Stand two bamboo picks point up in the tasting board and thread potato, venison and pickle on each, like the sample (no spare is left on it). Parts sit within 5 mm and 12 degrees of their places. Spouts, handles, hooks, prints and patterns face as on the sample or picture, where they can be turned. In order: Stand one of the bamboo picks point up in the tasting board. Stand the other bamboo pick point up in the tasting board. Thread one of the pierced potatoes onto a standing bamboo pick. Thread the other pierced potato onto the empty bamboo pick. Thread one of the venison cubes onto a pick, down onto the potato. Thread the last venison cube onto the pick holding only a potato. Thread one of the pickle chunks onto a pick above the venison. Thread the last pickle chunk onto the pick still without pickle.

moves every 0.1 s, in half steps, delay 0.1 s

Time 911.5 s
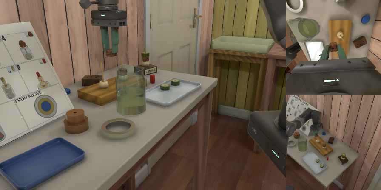C521 R474547466501600500420501559027e556461431

R460486502500506502500
R475494502
R487498501500502500500
hold
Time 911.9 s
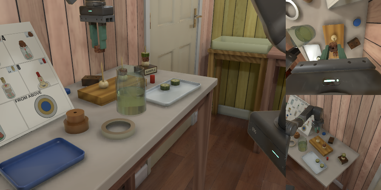C521 R466544467500600500422500562027e550466432

hold
hold
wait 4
R503508505
R503520511
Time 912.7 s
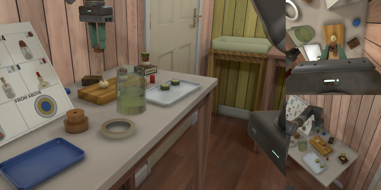C521 R466544467500600500422500563027e549466432

R504532509
R505538505
R503532503
R502526500
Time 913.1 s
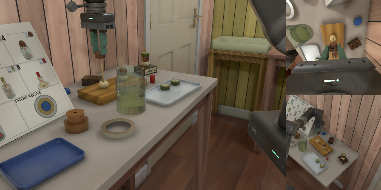C521 R466551469500600500422501563027e548468433

R502526499
R505534497
R505548497
R505558497
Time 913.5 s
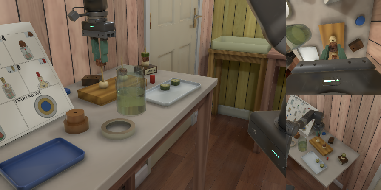C521 R466557469500600500422500563027e546469433

R505558497
R505548497
R505534497
R502522499
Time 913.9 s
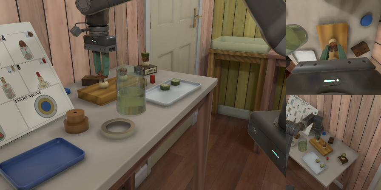C521 R467569469500600500422500563027e544472434

hold
R502504499
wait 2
R502498499
hold
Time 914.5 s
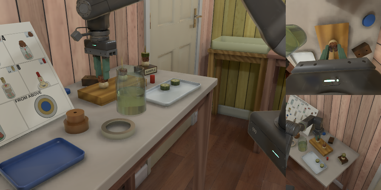C521 R467571469500600500422500563027e543473434

hold
hold
R502498499500500500519
hold
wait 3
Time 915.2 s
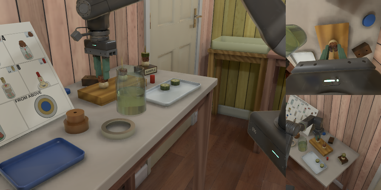C521 R467571469500600500422500563038e543472434

hold
R500494500
R502482500
R507464504500508500500
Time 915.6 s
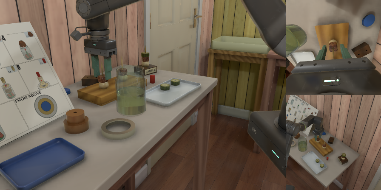C521 R467570469500600500422501563046e543472434

R515442514500522500500
R527430523500532500500
R548436530500536500500
R568452533500538500500
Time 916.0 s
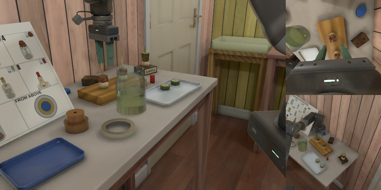C521 R471558473500600500434500576046e548468435

R578470534500538500500
R583486531500538500500
R588502528500538500500
R588512526502536500500
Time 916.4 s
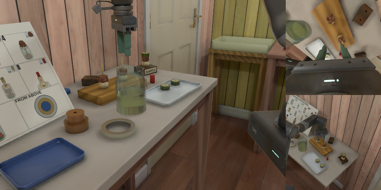C521 R488553480500600499459500591046e560459437

R585520521502536499500
R583528514500538498500
R582540510500538500500
R577548505500538500500
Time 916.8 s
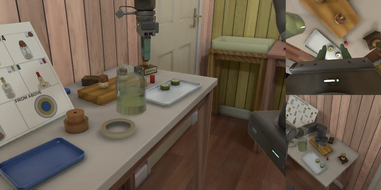C521 R507559484500600500487500599046e571454437

R567556496500536500500
R554560489500534500500
R539556483500530498500
R523546481500522498500
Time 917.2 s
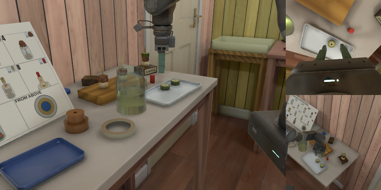C521 R520571483500600500514500599046e574452438

R512532484500514500500
R506518491500508500500
R503506497500504500500
hold
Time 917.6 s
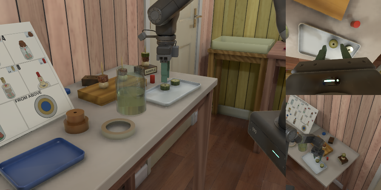C521 R522578481500600500524500597046e572453439

hold
R500498498
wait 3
R502508499
R502518500
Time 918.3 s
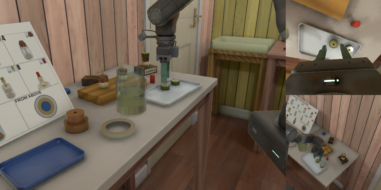C521 R522578481500600500524500597046e572453439

R502526500
R500530500
R500524498
R502514499
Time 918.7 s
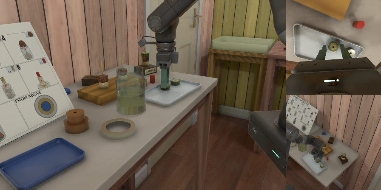C521 R522584481500600500524500597046e568455441

R502504499
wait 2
R500498498500500500497
hold
R502500499
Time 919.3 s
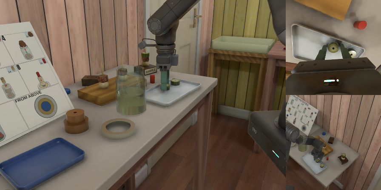C521 R522585481500600500524500597046e567456441

R502500499500500500497
hold
R502498499502500500497
hold
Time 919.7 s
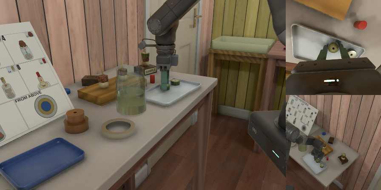C521 R522585481500600499524500597040e567456441

R500498498500500502497
hold
R502498500500500500500
R502492499500500500497
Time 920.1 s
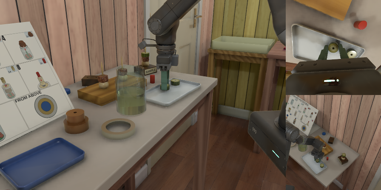C521 R522585481500600500524500597035e567456441

R500480498
R496460499
R489438501
R474424504
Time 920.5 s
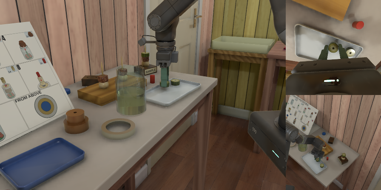C521 R522581481500600500524500597034e570455440

R455422507
R438426509
R429432511
R425438512
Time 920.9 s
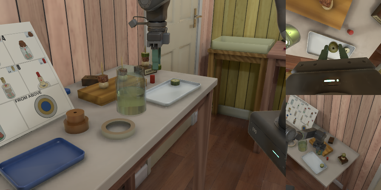C521 R512564483500600500524500597034e573453437

R422442514
R423448512
R427454511
R436464509
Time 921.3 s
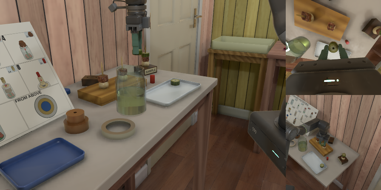C521 R495552486500600500524500597034e566457439

R446476509
R461486507
R477494502
R489496501
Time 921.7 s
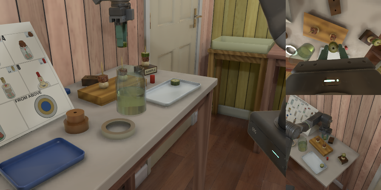C521 R483546488500600499524500597034e558462441

R498498500
hold
hold
hold
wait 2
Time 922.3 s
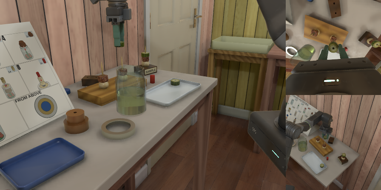C521 R481546489500600500524501597034e557463441

hold
R507510496
R512522495
R509532496
R507538498
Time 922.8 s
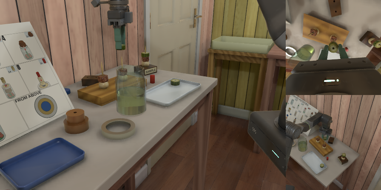C521 R482550488500600500524500597034e557463441

R505534497
R502526499
R502530499
R502538499
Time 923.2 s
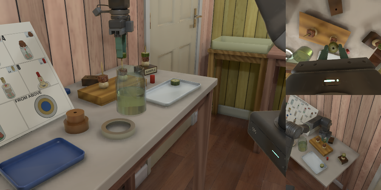C521 R483557488500600500524500597034e555464442

R504544499
R504546499
R504536499
R502522499
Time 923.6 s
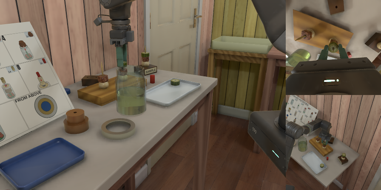C521 R483566488500600500524500597034e553466443

R503512497
hold
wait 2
R502498499
hold
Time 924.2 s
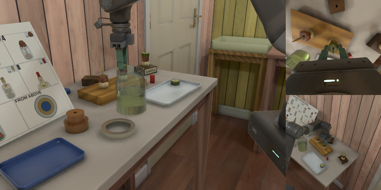C521 R483567488500600500524500597034e552467443

hold
hold
R502498499500500500513
hold
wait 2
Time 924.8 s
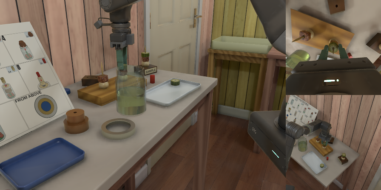C521 R483567488500600499524501597040e552467443

hold
hold
R502494499
R502484499
R504466499
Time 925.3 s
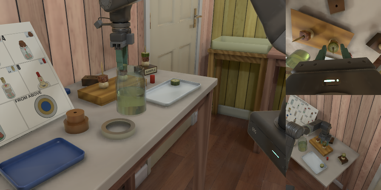C521 R483567488500600499524501597047e552467443

R511438499
R525424500
R547434503
R566460506
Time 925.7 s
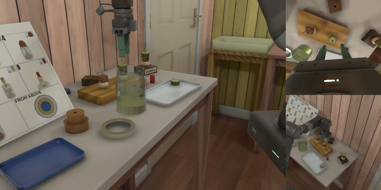C521 R487554489500600500524500597047e558462441

R584490509
R595516509
R597536510
R593548509
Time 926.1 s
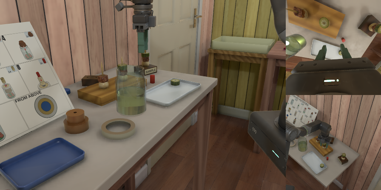C521 R505554491499600499524501597047e570455440

R587554507
R581558508
R574558508
R563554505
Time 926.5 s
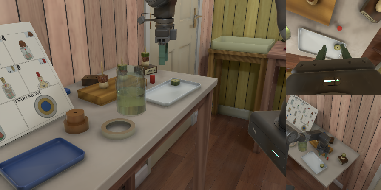C521 R523566493500600499524501597047e576452441

R549548504
R533538502
R518526500
R509514498
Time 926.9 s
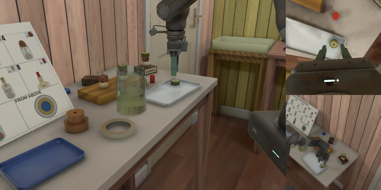C521 R533576494500600499524501597047e577453444

R504506499
R502500499
hold
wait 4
R502502499500512500500
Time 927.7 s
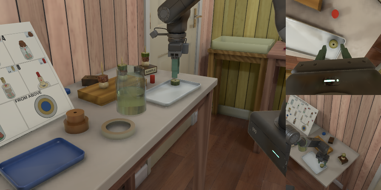C521 R533578494500600500524501597047e576453445

R502506499500526500500
R502508499500532500500
R500510498502534500500
R500510498502536500500
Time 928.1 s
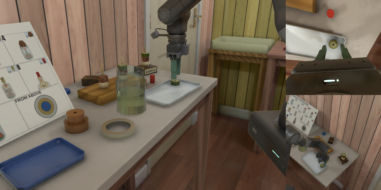C521 R533579494500600499539501592047e575453446

R502510499500534500500
R502514499500526500500
R500518498500516500500
R500518498500508500500
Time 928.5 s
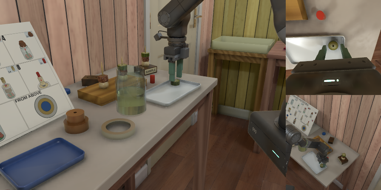C521 R533582494500600500560500580047e574455447

R500516498
R502508499
hold
hold
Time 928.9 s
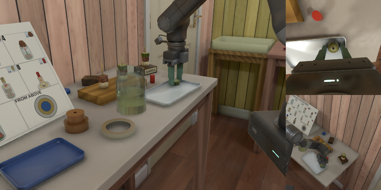C521 R533585494500600500563500578047e572456448

hold
R500498498500500500497
R500498498500500500496
hold
R500500498500500500497
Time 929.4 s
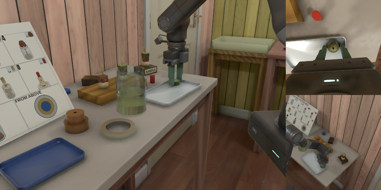C521 R533585494500600500563500578043e572456448

hold
R502498499500500500497
hold
R502498499502500500497
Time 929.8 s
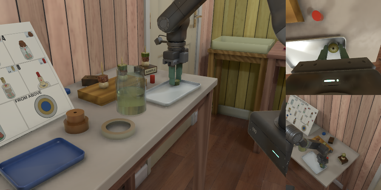C521 R533585494500600500563500578037e572456448

hold
hold
R500496498
R500484498500500500497
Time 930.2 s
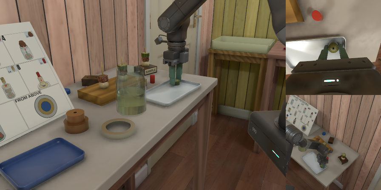C521 R533585494500600500563500578035e572456448

R499470498500500500496
R491452494500500500508
R478438488
R453434480
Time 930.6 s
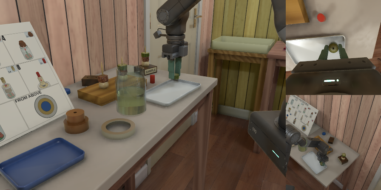C521 R532577493500600500563500578034e575454445

R431436472
R419442470
R415448469
R414454466
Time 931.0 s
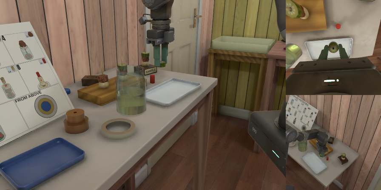C521 R516564488501600500563499578034e575452440

R414456466
R412458466500500502500
R412460466
R410462465
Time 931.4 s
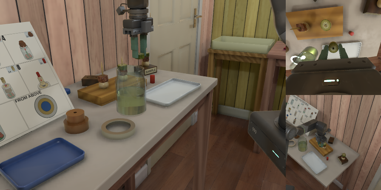C521 R496555481500600500563500578034e568455437

R410466465
R416470467
R423474471
R434482475
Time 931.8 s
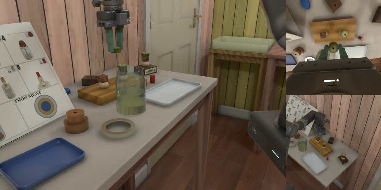C521 R477548474500600500563500578034e557461434

R448490479
R467494485
R482498491
R493498496
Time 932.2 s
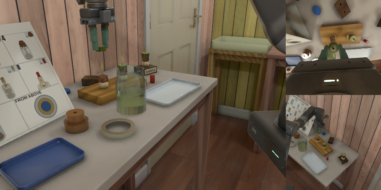C521 R466546470500600500563500578034e549467433

hold
hold
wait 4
R506510493
R511522490
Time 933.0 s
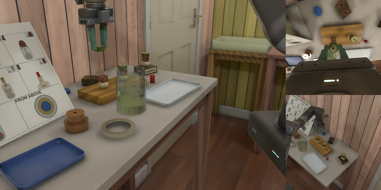C521 R465546470500600500563500578034e548467433

R510534492
R505538495
R503534497
R502526499
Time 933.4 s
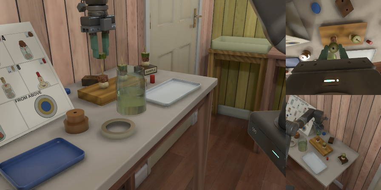C521 R467553469500600500563500578034e548468433

R502528499
R504538499
R504548499
R502550500
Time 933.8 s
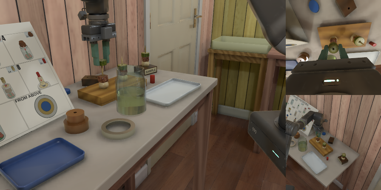C521 R467560469500600500563500578034e547469433

R502538499
R504524499
R502512499
hold
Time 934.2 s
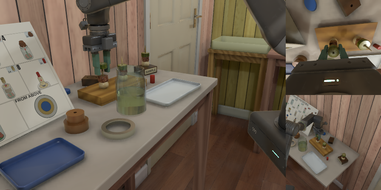C521 R467567469500600500563500578034e545471434

hold
R502498499
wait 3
R502498500500500500510
hold
hold
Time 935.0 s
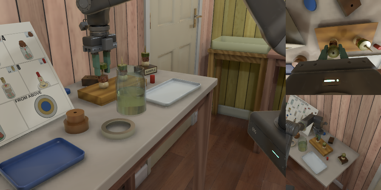C521 R467567469500600500563500578034e544471434

hold
hold
hold
hold
